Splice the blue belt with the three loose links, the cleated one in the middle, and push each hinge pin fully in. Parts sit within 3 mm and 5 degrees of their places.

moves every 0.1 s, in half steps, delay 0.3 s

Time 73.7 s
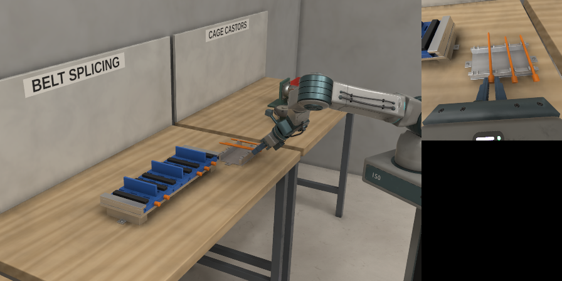C521 R544686703437570535549500587012e583595607

R477464399
R476466397
R476468395
R476470395
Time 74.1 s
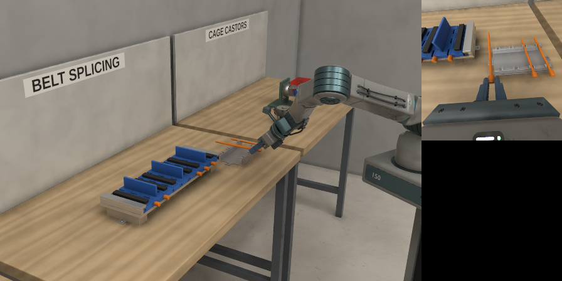C521 R540677683438570535549500587012e593585590

R477476396
R476490395
R476504395
R474522396
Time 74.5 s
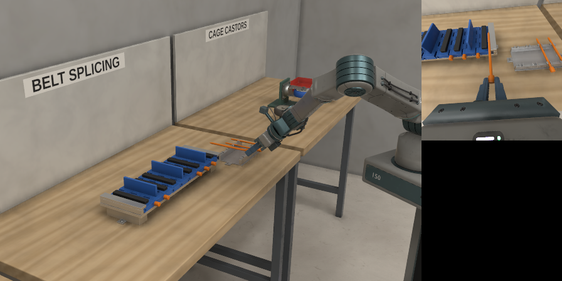C521 R535671662438570535549500587012e605576578

R475536399
R476546403e522550441
R478550404e521558440
R478550413e516556451
